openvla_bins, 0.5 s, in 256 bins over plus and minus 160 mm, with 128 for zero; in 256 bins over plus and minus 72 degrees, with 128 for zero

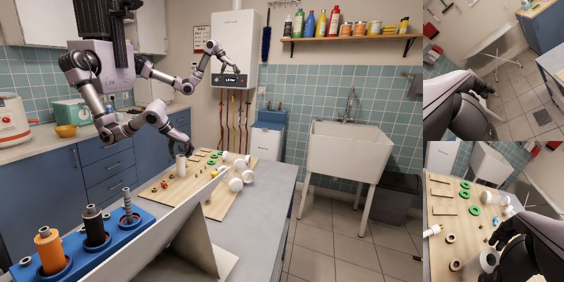R -141 63 979, -2 94 33, 95 -9 31, 47, tips 15 16 124, 23 78 125, 5 78 125, -11 40 66, -27 38 59. L 114 -416 1414, -1 94 33, -95 -11 29, 96, tips 15 12 123, 26 -105 124, 5 -106 125, -16 -106 122, -40 -102 103. Base. Camera 496, 1 -94 -33

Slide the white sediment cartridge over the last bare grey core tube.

128 139 132 128 128 128 90 128 133 128 128 122 128 128 122 128 128 128 128 128 128 128 128 128 128 128 128 128 255 128 128 128 128 128 128 128 128 128 128 128 128 128 128 128 128 128 128
